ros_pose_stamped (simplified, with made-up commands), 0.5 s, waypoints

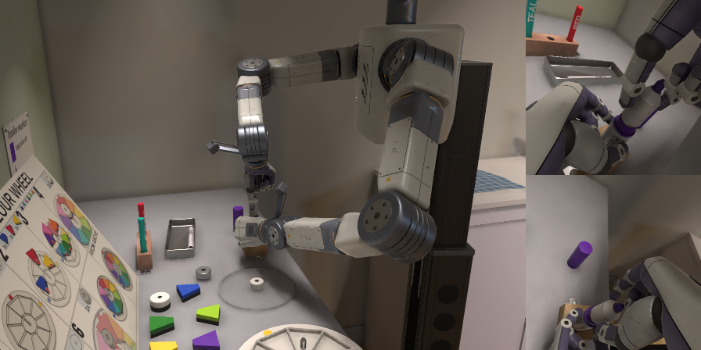R 408 5 146, 1 0 -100, -14 -99 0, 19, tips 15 23 125, 15 71 125, 6 43 74, -10 40 66, -22 39 59. L 407 9 76, -13 -89 -44, -99 15 0, 12, tips 15 -30 123, 15 -68 125, 7 -45 63, -11 -43 56, -22 -42 51. Camera 386 1118 568, 0 -95 -30, -100 0 0
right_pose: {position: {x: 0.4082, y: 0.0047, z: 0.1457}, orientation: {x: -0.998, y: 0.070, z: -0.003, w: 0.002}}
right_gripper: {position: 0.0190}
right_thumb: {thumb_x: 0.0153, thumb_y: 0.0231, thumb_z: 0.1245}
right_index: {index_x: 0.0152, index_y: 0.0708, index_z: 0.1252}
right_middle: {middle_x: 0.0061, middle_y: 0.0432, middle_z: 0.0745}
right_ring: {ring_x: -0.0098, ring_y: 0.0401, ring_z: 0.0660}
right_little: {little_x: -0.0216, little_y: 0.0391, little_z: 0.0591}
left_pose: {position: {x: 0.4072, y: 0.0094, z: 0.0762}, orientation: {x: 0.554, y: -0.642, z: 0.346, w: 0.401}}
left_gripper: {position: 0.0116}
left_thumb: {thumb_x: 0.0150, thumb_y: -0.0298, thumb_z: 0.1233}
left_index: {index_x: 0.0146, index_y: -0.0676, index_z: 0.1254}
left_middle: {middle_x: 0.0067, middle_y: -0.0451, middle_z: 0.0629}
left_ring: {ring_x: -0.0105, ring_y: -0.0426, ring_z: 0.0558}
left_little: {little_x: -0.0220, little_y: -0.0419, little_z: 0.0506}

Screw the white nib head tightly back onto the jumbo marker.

right_pose: {position: {x: 0.4083, y: 0.0048, z: 0.1462}, orientation: {x: -0.998, y: 0.071, z: 0.001, w: 0.001}}
right_gripper: {position: 0.0146}
right_thumb: {thumb_x: 0.0153, thumb_y: 0.0281, thumb_z: 0.1245}
right_index: {index_x: 0.0152, index_y: 0.0668, index_z: 0.1252}
right_middle: {middle_x: 0.0061, middle_y: 0.0431, middle_z: 0.0738}
right_ring: {ring_x: -0.0099, ring_y: 0.0401, ring_z: 0.0656}
right_little: {little_x: -0.0214, little_y: 0.0392, little_z: 0.0591}
left_pose: {position: {x: 0.4071, y: 0.0098, z: 0.0763}, orientation: {x: 0.553, y: -0.642, z: 0.347, w: 0.402}}
left_gripper: {position: 0.0000}
left_thumb: {thumb_x: 0.0196, thumb_y: -0.0667, thumb_z: 0.1054}
left_index: {index_x: 0.0241, index_y: -0.0227, index_z: 0.1014}
left_middle: {middle_x: 0.0067, middle_y: -0.0445, middle_z: 0.0628}
left_ring: {ring_x: -0.0107, ring_y: -0.0428, ring_z: 0.0555}
left_little: {little_x: -0.0216, little_y: -0.0419, little_z: 0.0505}
